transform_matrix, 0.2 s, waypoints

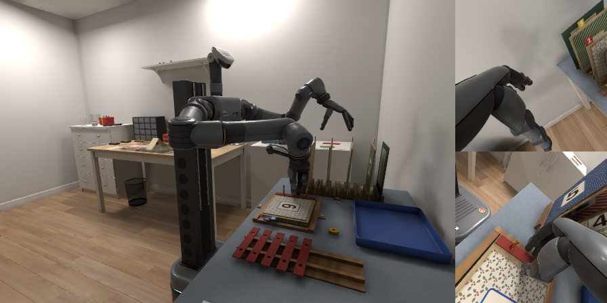R 495 -239 39, 0 -13 -99, -5 99 -13, 21, tips 16 28 123, 25 67 124, 6 65 124, -14 43 56. L 598 154 233, 0 0 -100, -100 0 0, 96, tips 17 13 122, 29 -106 123, 6 -107 125, -18 -107 121. Base. Camera 655 -1051 348, -46 87 -19, 89 46 -3
right matrix: -0.999 -0.046 0.003 0.495 -0.046 0.990 -0.133 -0.239 0.003 -0.133 -0.991 0.039; gripper: 0.021; thumb: 0.016 0.028 0.123; index: 0.025 0.067 0.124; middle: 0.006 0.065 0.124; ring: -0.014 0.043 0.056
left matrix: 0.001 -1.000 -0.001 0.598 -1.000 -0.001 0.000 0.154 0.000 0.001 -1.000 0.233; gripper: 0.096; thumb: 0.017 0.013 0.122; index: 0.029 -0.106 0.123; middle: 0.006 -0.107 0.125; ring: -0.018 -0.107 0.121
base: 0.000 0.000 0.000

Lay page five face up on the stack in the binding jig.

right matrix: -0.999 -0.045 0.005 0.495 -0.046 0.992 -0.118 -0.240 0.001 -0.118 -0.993 0.040; gripper: 0.026; thumb: 0.016 0.026 0.123; middle: 0.006 0.068 0.125; ring: -0.014 0.041 0.064
left matrix: 0.000 -1.000 -0.001 0.598 -1.000 0.000 0.001 0.154 -0.001 0.001 -1.000 0.233
base: 0.000 0.000 0.001
